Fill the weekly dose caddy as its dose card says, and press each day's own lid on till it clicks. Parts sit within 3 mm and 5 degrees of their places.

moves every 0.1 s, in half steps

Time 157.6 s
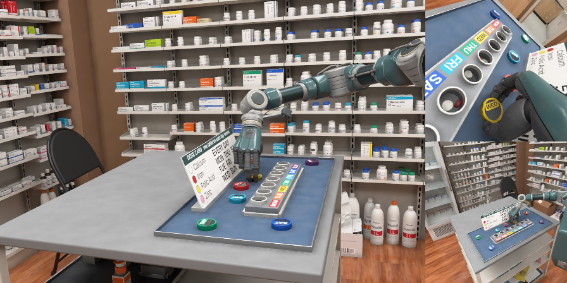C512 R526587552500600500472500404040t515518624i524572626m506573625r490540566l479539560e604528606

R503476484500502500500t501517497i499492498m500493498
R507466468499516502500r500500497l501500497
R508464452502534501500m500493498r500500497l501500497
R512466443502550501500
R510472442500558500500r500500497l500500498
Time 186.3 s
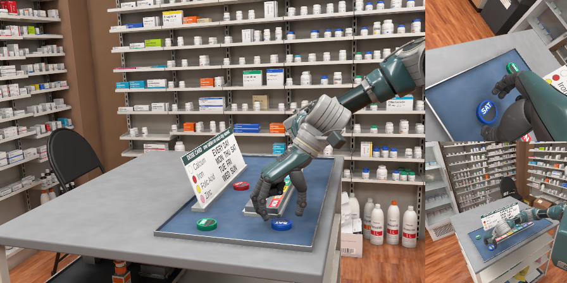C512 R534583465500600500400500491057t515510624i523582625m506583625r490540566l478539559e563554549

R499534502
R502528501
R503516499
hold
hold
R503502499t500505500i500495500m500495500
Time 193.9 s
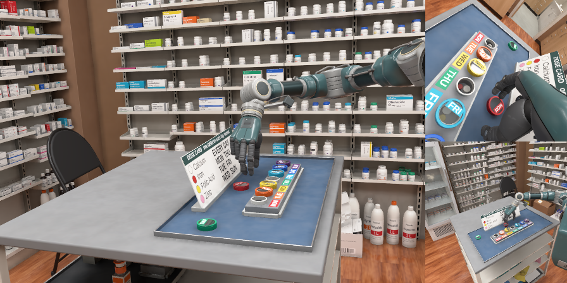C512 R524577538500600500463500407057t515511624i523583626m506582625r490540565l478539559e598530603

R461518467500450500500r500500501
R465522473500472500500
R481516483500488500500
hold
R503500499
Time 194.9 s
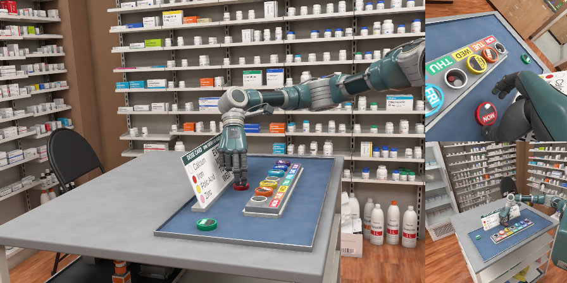C512 R515582532500600499494499400057t515511624i523583626m506582625r490540566l479539560e586536594

R501532503
R503526499
hold
R503504499
hold
hold
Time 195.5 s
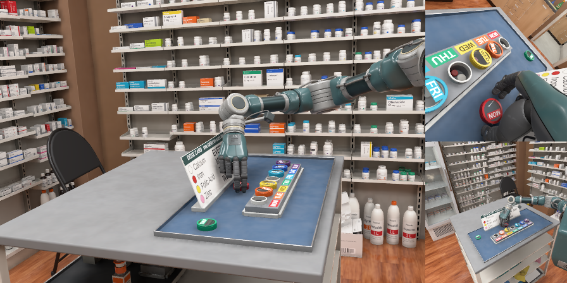C512 R515587533499600499494499400057t515511624i523583626m506582625r490540566l479539560e587538594

R503502499t500505500i500495500m500496501
R503500499
R503498499t500505500m500495500
Rt500504500i500495500m500495500
Rt500504500i500495500m500495500
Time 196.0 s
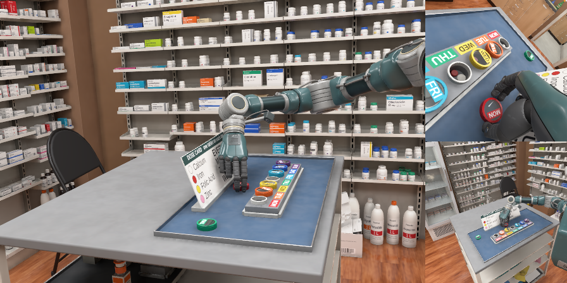C512 R515587533500600499494499400046t515517624i523578626m506577625r490540566l479539560e587538594

Rt500504500m500495500
Rt500504500i500495500m500495500
Rt500504500i500494500m500495500
Rt500499500i500494500m501500500
Rt500502499i500498499m500499499
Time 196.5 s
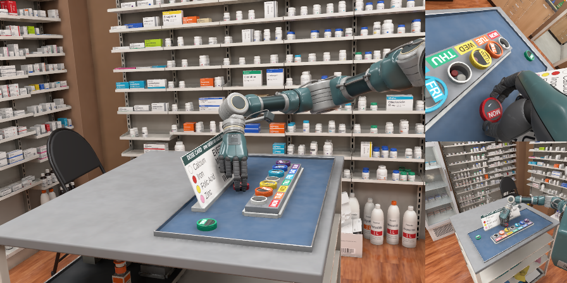C512 R515587533500600500494500400040t515518625i524573626m506573626r490540566l479539560e587538594

R503498497t500509499i500497499m500496499r500500499l500500499
R503488491t501516497i499495498m500493498r500500497l500500497
R505474480500502500500t501516497i499493499m500493498
R508464458500518500500i499492499m500492498r500500497
R512464441500536500500r500500497l501501498
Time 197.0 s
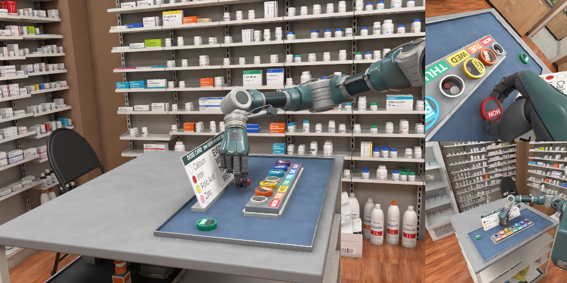C512 R516583529500600500489500401037t515520624i524573625m506572625r490540563l479539557e586537594

R514468431502552501500l501501498
R514472431502562501500r500500497l501501498
R513478433499568502500r500500497l500500498
R513482434499570502500
R513486433500570500500r500501498l500500498
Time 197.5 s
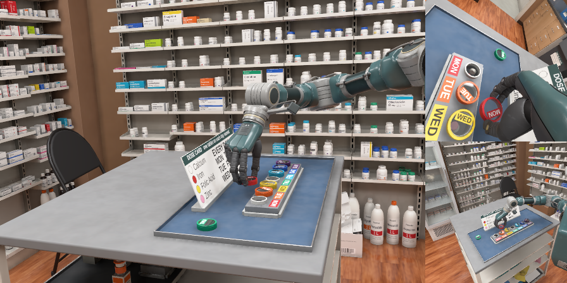C512 R520576511500600500435500424037t515520624i524572626m506572625r490540559l479540553e586536594

R512488430500570500500
R514490424500568500500
R515490421499562502500r499501499l500501499
R513498428501542503500e452524438
R511506445
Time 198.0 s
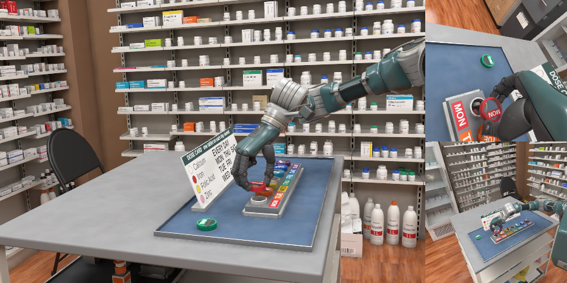C512 R523575492500600500407500463037t515520624i524572626m506572625r490541557l478541552e575543580

R506514470500504500500r500501499l500501499
R506516489
R504510499500500500500
R503504499
hold
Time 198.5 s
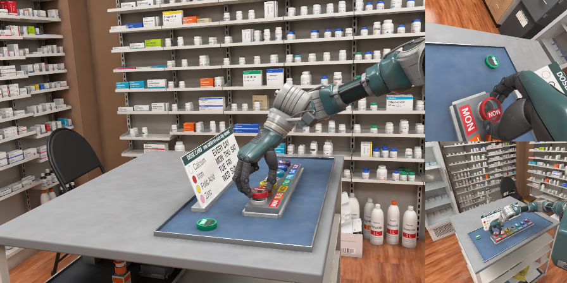C512 R524577490500600500407500463037t515520624i524572626m506572625r490542556l478542551e573545577

hold
R503500499
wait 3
R501500498
R501504496
R501506496
R503506497
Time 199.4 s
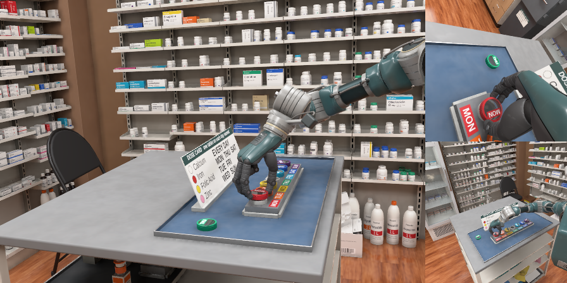C512 R524579490500600500407500463037t515520624i524572626m506572625r490542556l478542551e573545577

R503508499
R503512499
R503514499
R503512499
R501508498
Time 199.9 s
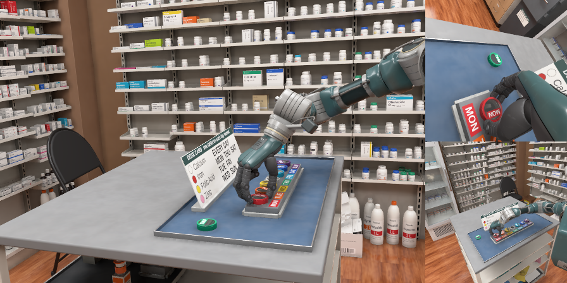C512 R524581490500600500407500463037t515520624i524572626m506572625r490542556l478542551e574547577

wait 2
R503502499t501508499i500496499m500496499
R503500499t500501500i500501500m500500501
R503498499t500499500m500501500
R503496499t500499500i500502500m500502500
R503486499t500498500i500502500m500502499
R499474497t500497500i500503500m500503500
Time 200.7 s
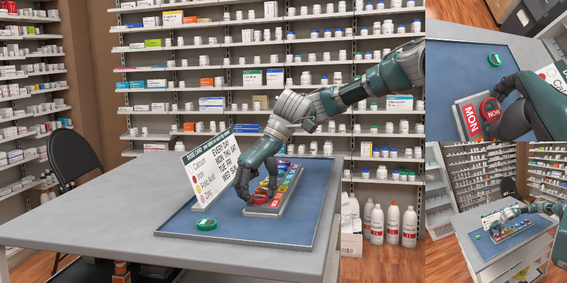C512 R524581490500600500407500463041t515518624i524574626m506574626r490542556l478542551e574546577

R489468490t500492500i500508500m500509500r500500503l501498502
R476474479t500494500r500499504l500499502
R453484464500502500500r500497505l500499504
R436496454r500499506l500499503
R423504447l501497504e459496437
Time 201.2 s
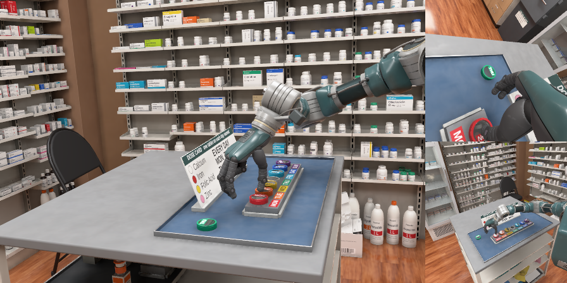C512 R514575484500600500407500464057t515511624i524582626m506583626r490540562l478541555e567545569

R422510445499502502500r500501503l501498503e460494433
R424510446r500500502l501500504
R429514449499502502500l500500502
R446520462
R464522475l500500501
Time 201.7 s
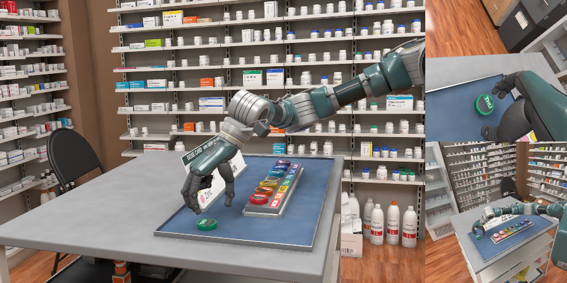C512 R497578471501600500406500465057t515511624i524582626m506583626r490540566l479539559e559544552

R483514488
hold
hold
R503500499
hold
hold
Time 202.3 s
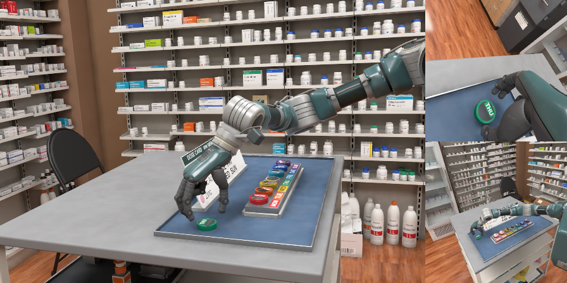C512 R493581469500600500406500465057t515511624i524582626m506583626r490540566l479539560e559545550

R503514497
R501526496502500501500
R503532497
R503526497
R503516499
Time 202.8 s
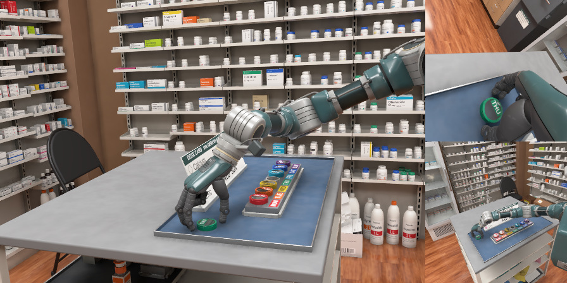C512 R493587469500600500406500465057t515511624i524582626m506583626r490540566l479539560e560547549

hold
hold
Rt500505500i500495500m500495500
R503498499
Rt500505500i500495500m500495500
Rt500504500i500495500m500495500
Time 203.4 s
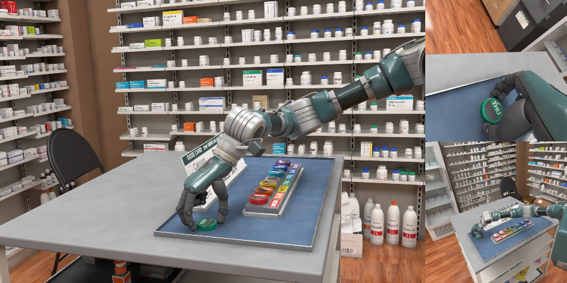C512 R493587469499600500406499465048t515515624i524579626m506578625r490540566l479539560e560547549

Rt500504500i500494500m500495500
Rt500504500m500495500
Rt500504500i500494500m500495500
Rt500499500i500494500m500499500
Ri500494500
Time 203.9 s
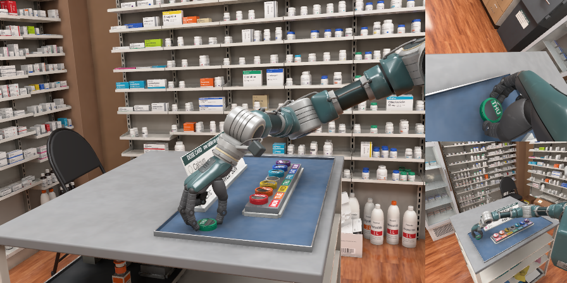C512 R493587469500600500406500465040t515518625i524572626m506572626r490540566l479539560e560547549

Rt500506499i499498499m500497499l500500499
R502498501t501513498i499497499m500495498r500500497l501500497
R508488507t501510499i499499499m500496499
R517478519i500497499r500500497
R532470537500502500500t500509499i499495499m500495499r500500497l501500497
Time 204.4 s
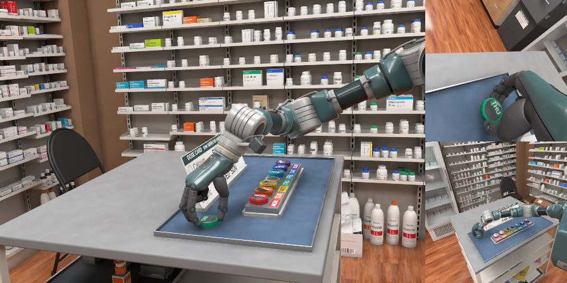C512 R495585471500600500406500465038t515519624i524572625m506572625r490540563l479539557e560547551

R545470554t500510498
R558470571500506500500t500511498m500494498r500500497e530488578
R565474580500508500500t501513498i499494499r500500497l500500498
R568478583501510498500t501514498i499493499m500493498l500500498
R570482584501512498500r500501498l500501498
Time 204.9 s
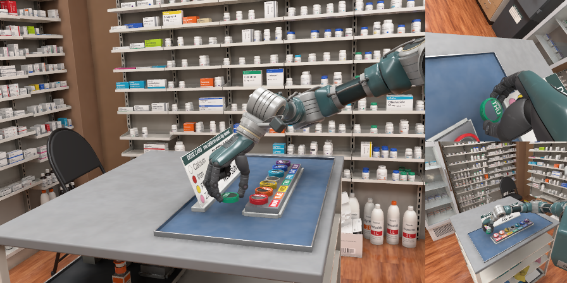C512 R507578487499600500405499470037t515519624i523571625m506571625r490540559l479539554e569544571

R569484586501512498500r500501498
R569488586501512498500l500501499
R569488588501512498500
R569490586500512500500r499501499l500501499
R568492583500508500500
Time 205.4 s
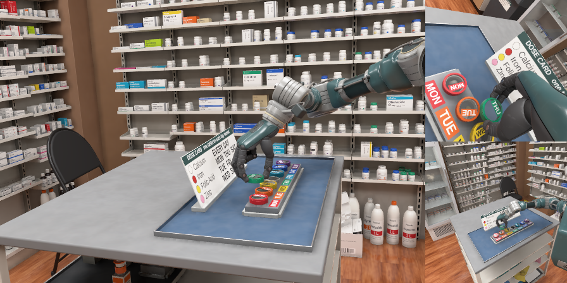C512 R525575513499600500402499481037t515519624i523571626m506571625r490541557l479541552e586539592

R564496578501506498500
R551504565r500502499l500501499
R538510547
R523514525
R508514507
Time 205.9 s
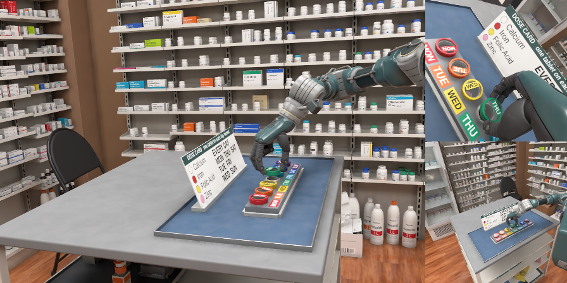C512 R537576528500600500401500484037t515519624i523571626m506571625r490543556l478542550e602530605

R503512499502500501500
R501506498
R503502499
hold
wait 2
R501502496
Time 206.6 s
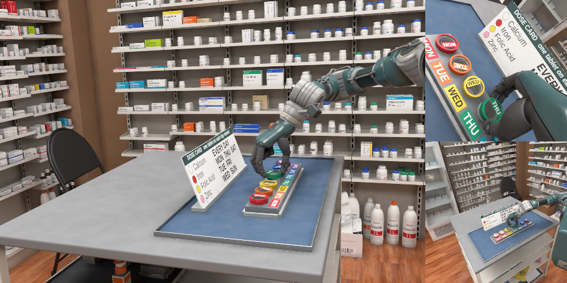C512 R537578528500600500401500484037t515519624i523571626m506571625r490543556l478542550e602531605

R499506496
R501510496
R501512496
R503512499
R503512499
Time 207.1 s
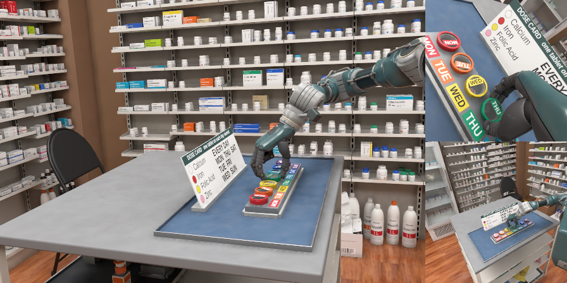C512 R536581528500600500401500484037t515519624i523571626m506571625r490543556l478542550e602532604

hold
hold
hold
Rt500511498i500495499m500495499
R501500498t500504500i500498500m500498500
R501498498t500499500i500501500m500501500
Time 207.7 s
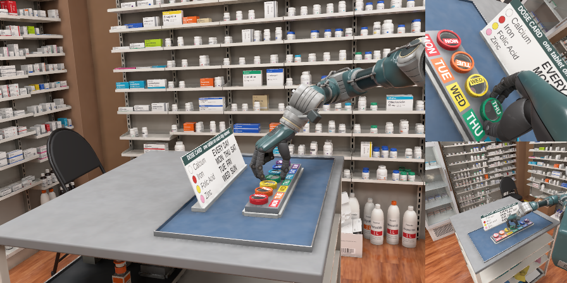C512 R536581528500600500401500484039t515518625i524572626m506572625r490543556l478542550e602532604

R503494499t500499500i500502500m500501500
R503484499t500499500i500502500m500502500
R501472496t500498500i500503500m500503500e498480506
R499466491t500495500i500506500m500506500r500499501l500499501e491486501
R497466484t500493500i500509500m500509500r500499502l501497503
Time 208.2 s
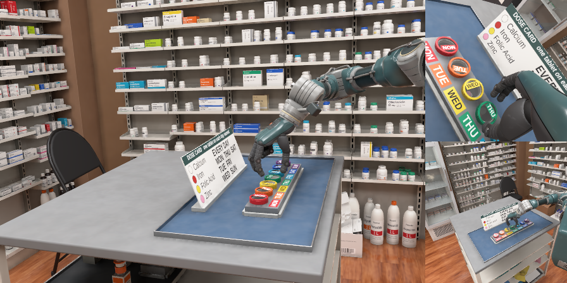C512 R536576527500600500401500484048t515514625i524577626m506577626r490542556l478541551e601530604

R491470465t500495500r500498506l500499504
R485476452r500499504l501498504
R486490450r500497504l501499505
R490500463r500498503
R497504480r500499503
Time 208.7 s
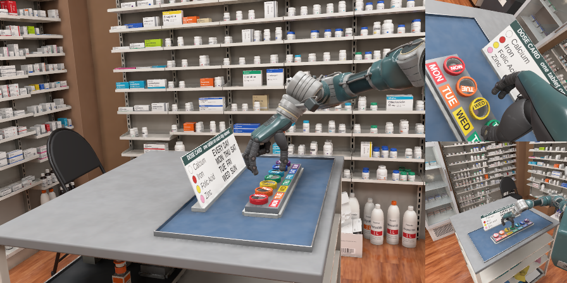C512 R533573517500600500401500484058t515510625i524583626m506583625r490539563l479539558e591535598

Rl500500502
Rr500500502
Rr500500502
Rr500501501
Rt516507501i500510499m500504501r500500502
Rt543530493i501529494m500516501r500500516l500499504
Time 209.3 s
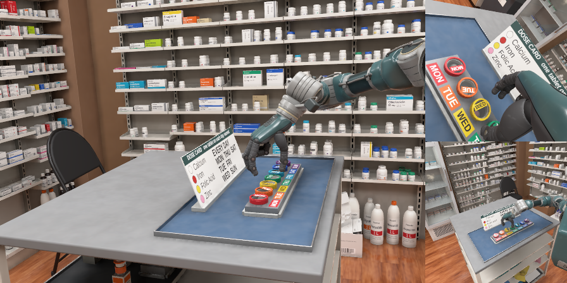C512 R533573517500600500401500484058t515510625i524583626m506583626r490540565l479539559e591536597

R503498497t554554477i502548482m499549493r496525548l497508529
Rt537569460i502547474m498556484r492577547l487543544
Rt500567455m498545480r492598517l478576525
Rt485544469i501513488m499520486r496576487l482570500
Rt489518488m500510491r500533482l494538486
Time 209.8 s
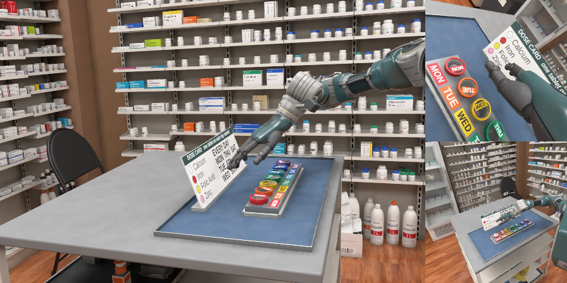C512 R533573517500600500401500484031t565598577i526641599m505647609r482632609l459606598e591536597

Rt497500502i497491509m499498501r501510492l500514489
Rt496485511i491462526m499461518r501483511l502499501
Rt487472513i491430529m500412507r504430514l507462514
Rt475460507i495421515m502406470r507404481l515427497
Rt469458495i499442501m502439450r506425453l516430468
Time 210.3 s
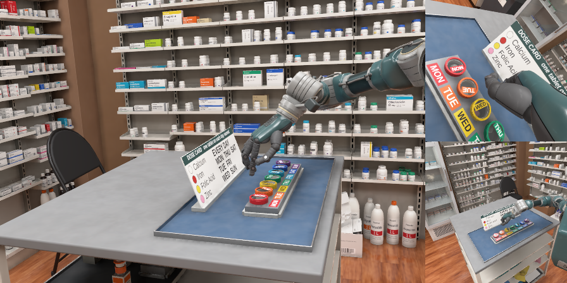C512 R533573517500600500401500484000t546575589i517577629m504564613r486570615l472577603e591536597

Ri501472496r504469453l505461460
Ri500491498l504492474
Ri500496499m500499496r500500492l503500490
R501498496t496499499i500498499l502500495
R497490484t497498499i500498499
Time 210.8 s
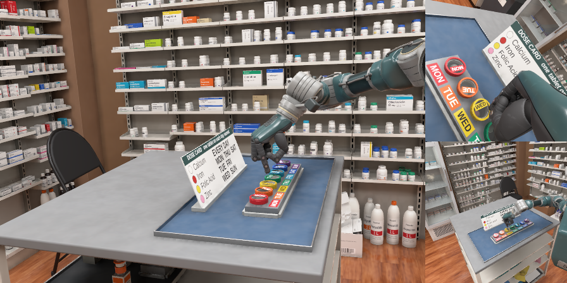C512 R533573517500600500401500484000t523546582i517549625m506544574r490540567l477538561e590536597

R491482465t498498499
R480486436500498500500i500501500
R472498416500496500500i500502501
R469510406500496500500i500502501
R472516410500496500500e443524427
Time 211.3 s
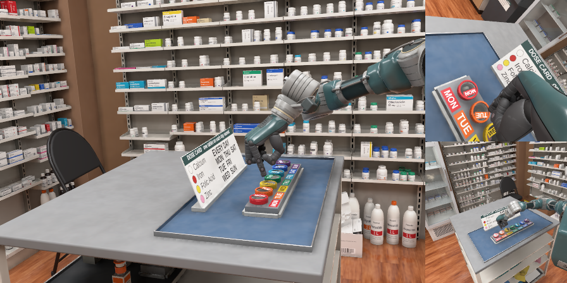C512 R528571503500600500402500482000t521543581i518546624m506544574r490540566l478538560e577542583

R478522429e460518444
R487524453499498502500
R495518477
hold
hold
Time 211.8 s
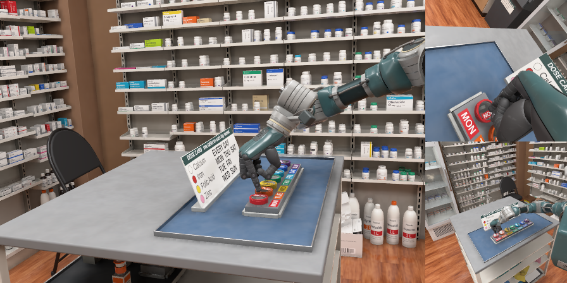C512 R524576490500600500402500480000t521544581i518548625m506544574r490540566l478538560e571546574

hold
R503516497
R503534497
R503542499
R504538499
